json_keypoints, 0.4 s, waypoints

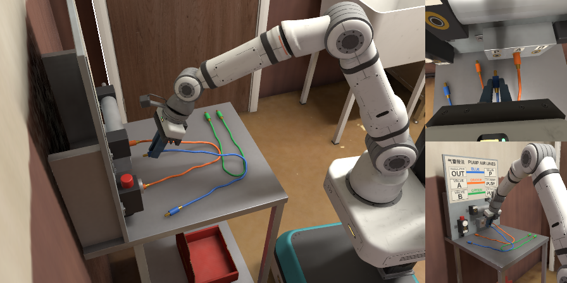R 697 -109 79, 47 6 -88, 14 -99 1, 14. Camera 696 663 840, -15 -71 -69, -98 19 1
{"arm": {"points": [640.2, -116.4, 184.4, 694.3, -92.4, 78.6, 698.9, -125.7, 78.8]}}

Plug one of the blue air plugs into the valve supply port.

{"arm": {"points": [657.4, -121.3, 188.2, 712.8, -104.4, 82.6, 715.6, -124.3, 82.8]}}
